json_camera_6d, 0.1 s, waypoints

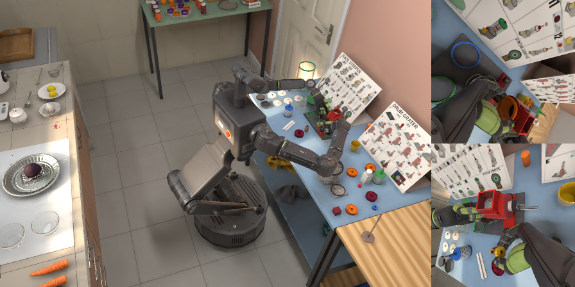R 613 -110 2130, -67 -16 72, 68 26 69, 19, tips 16 27 125, 23 61 125, 6 61 126, -10 43 56, -22 42 51. L 699 -182 2195, 30 70 -64, -42 -51 -75, 50, tips 15 -15 124, 24 -79 126, 7 -80 125, -10 -43 56, -22 -42 51. Base. Camera 1569, 0 -69 -72
{"right": {"position": [0.613, -0.110, 2.130], "rotation": [0.298, -0.952, 0.066, 0.675, 0.259, 0.691], "gripper": 0.019, "thumb": [0.016, 0.027, 0.125], "index": [0.023, 0.061, 0.125], "middle": [0.006, 0.061, 0.126], "ring": [-0.010, 0.043, 0.056], "little": [-0.022, 0.042, 0.051]}, "left": {"position": [0.699, -0.182, 2.195], "rotation": [0.854, -0.500, -0.143, -0.423, -0.507, -0.751], "gripper": 0.050, "thumb": [0.015, -0.015, 0.124], "index": [0.024, -0.079, 0.126], "middle": [0.007, -0.080, 0.125], "ring": [-0.010, -0.043, 0.056], "little": [-0.022, -0.042, 0.051]}, "base": [0.000, 0.000, 0.000]}

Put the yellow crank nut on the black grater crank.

{"right": {"position": [0.638, -0.095, 2.117], "rotation": [0.446, -0.893, 0.056, 0.615, 0.351, 0.707], "gripper": 0.004, "thumb": [0.015, 0.039, 0.122], "index": [0.023, 0.056, 0.124], "middle": [0.006, 0.053, 0.122], "ring": [-0.011, 0.043, 0.056], "little": [-0.022, 0.042, 0.051]}, "left": {"position": [0.699, -0.182, 2.194], "rotation": [0.788, -0.567, -0.239, -0.534, -0.438, -0.723], "gripper": 0.035, "thumb": [0.017, -0.051, 0.114], "index": [0.023, -0.060, 0.122], "middle": [0.006, -0.062, 0.120], "ring": [-0.010, -0.043, 0.056], "little": [-0.021, -0.042, 0.051]}, "base": [0.000, 0.000, 0.000]}
